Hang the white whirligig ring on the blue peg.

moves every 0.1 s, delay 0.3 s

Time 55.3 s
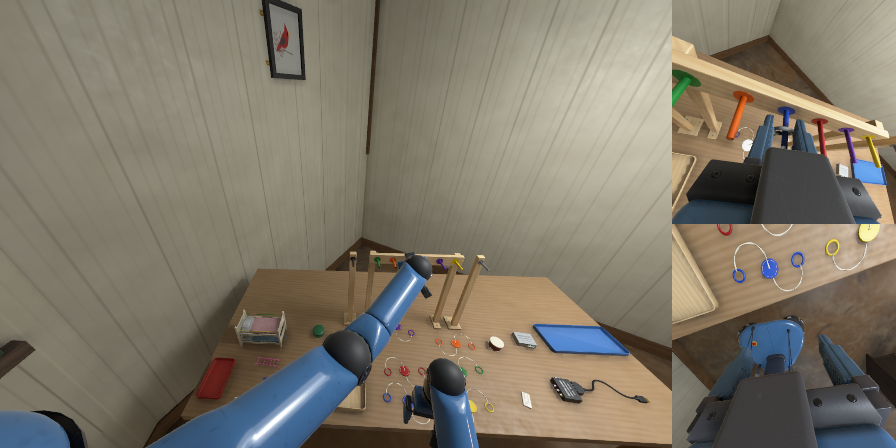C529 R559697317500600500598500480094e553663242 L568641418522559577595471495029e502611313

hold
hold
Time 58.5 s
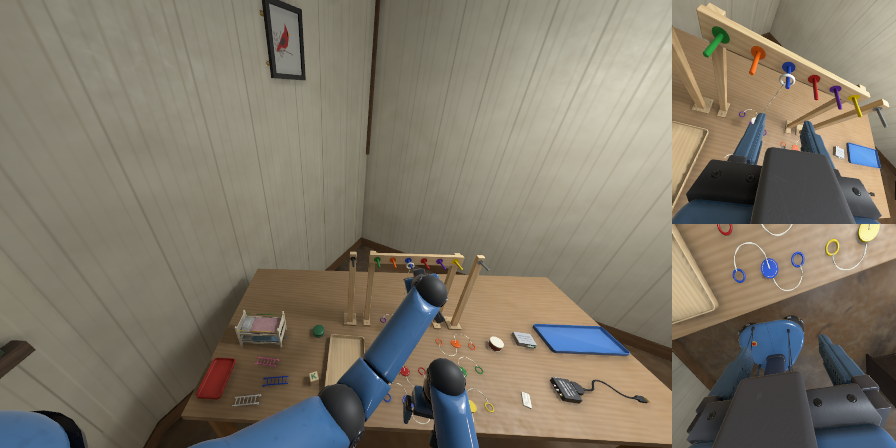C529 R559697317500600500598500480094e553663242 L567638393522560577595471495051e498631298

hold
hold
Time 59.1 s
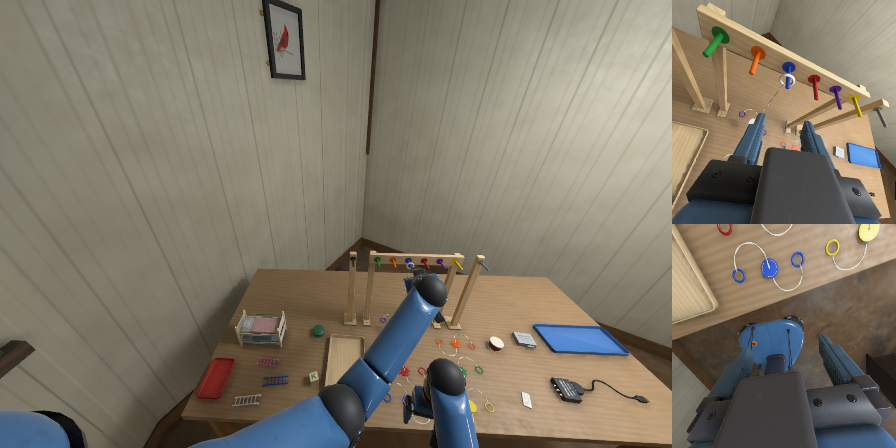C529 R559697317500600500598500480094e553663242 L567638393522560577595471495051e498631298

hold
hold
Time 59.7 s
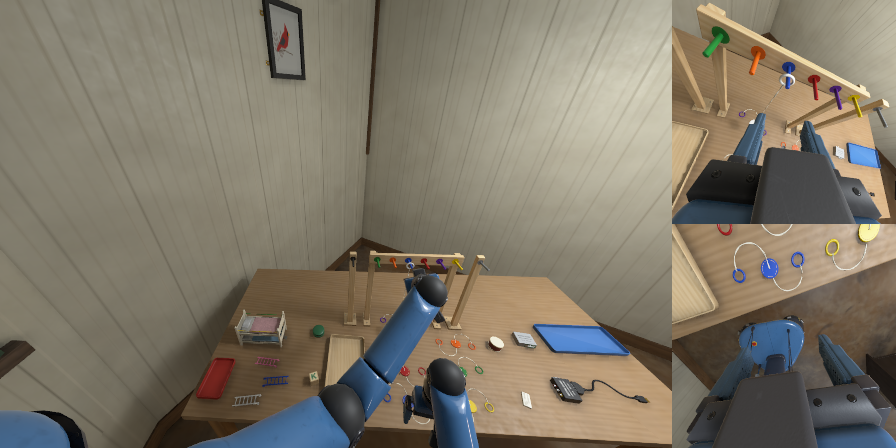C529 R559697317500600500598500480094e553663242 L567638393522560577595471495051e498631298

hold
hold
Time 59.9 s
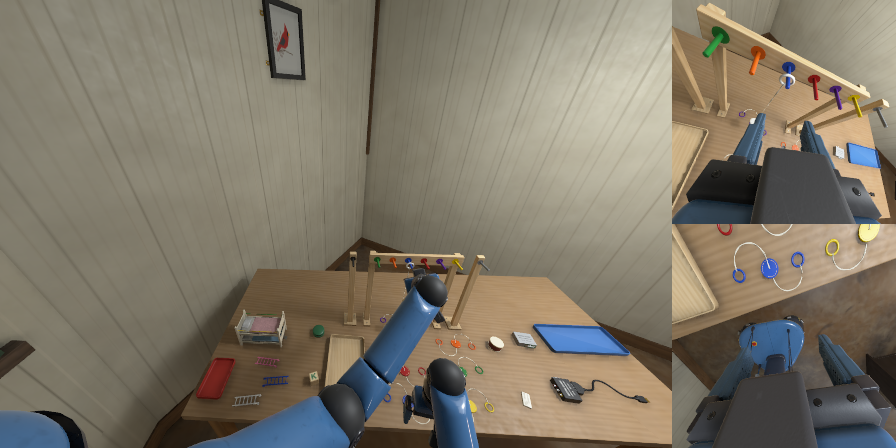C529 R559697317500600500598500480094e553663242 L567638393522560577595471495051e498631298

hold
hold
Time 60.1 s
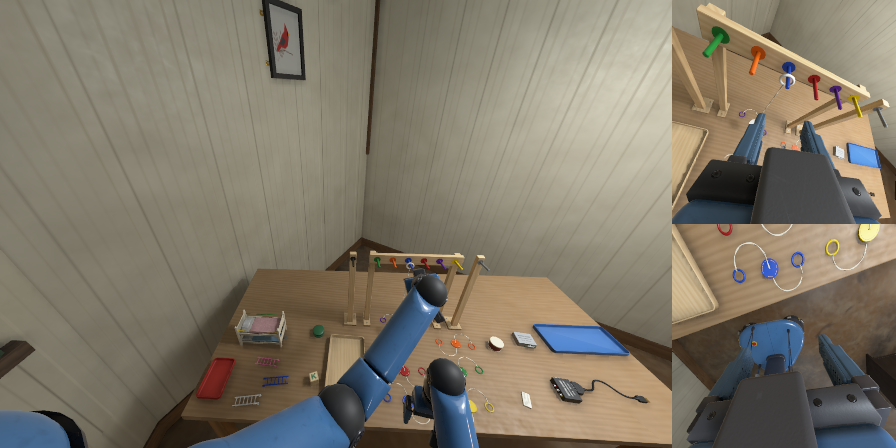C529 R559697317500600500598500480094e553663242 L567638393522560577595471495051e498631298

hold
hold
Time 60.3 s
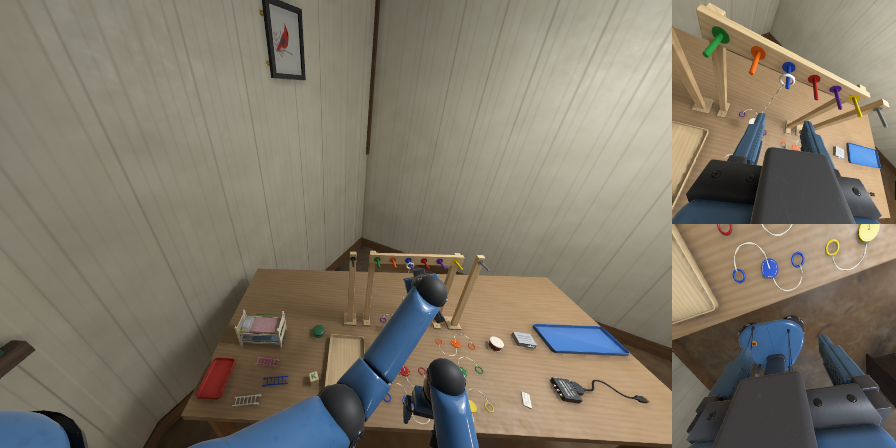C529 R559697317500600500598500480094e553663242 L567638393522560577595471495051e498631298

hold
hold
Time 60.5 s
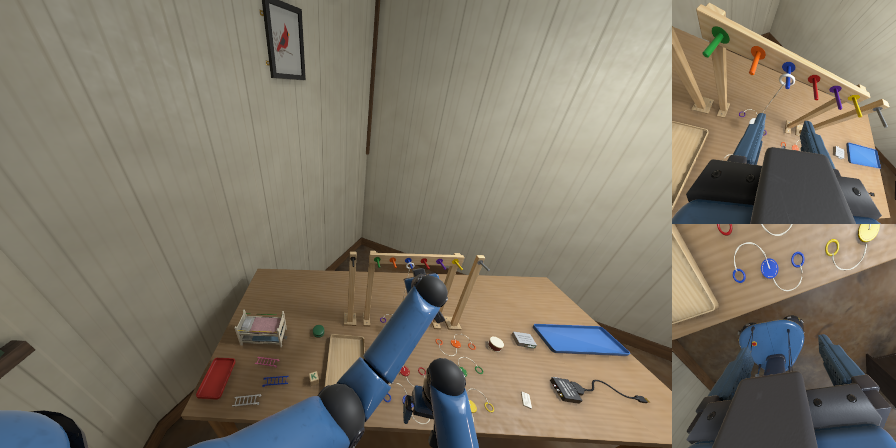C529 R559697317500600500598500480094e553663242 L567638393522560577595471495051e498631298

hold
hold
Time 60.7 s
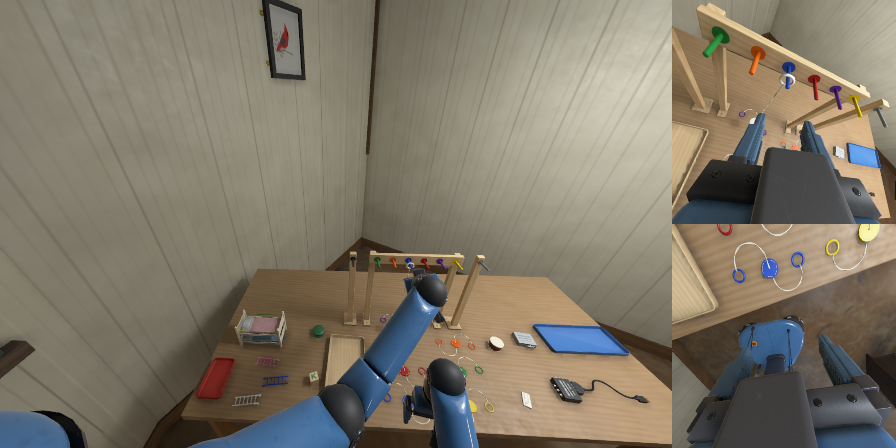C529 R559697317500600500598500480094e553663242 L567638393522560577595471495051e498631298

hold
hold
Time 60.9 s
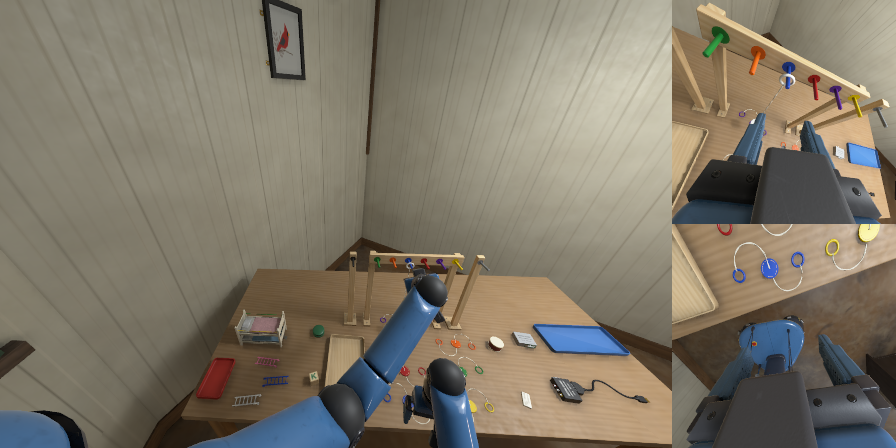C529 R559697317500600500598500480094e553663242 L567638393522560577595471495051e498631298

hold
hold
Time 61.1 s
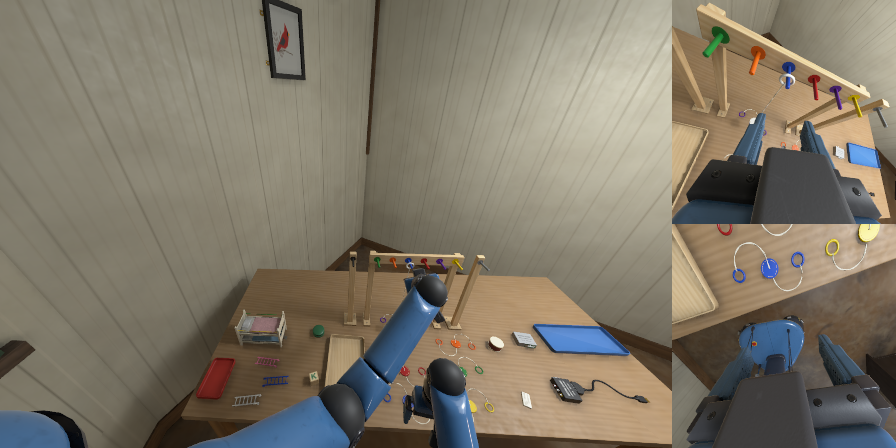C529 R559697317500600500598500480094e553663242 L567638393522560577595471495051e498631298

hold
hold
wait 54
done
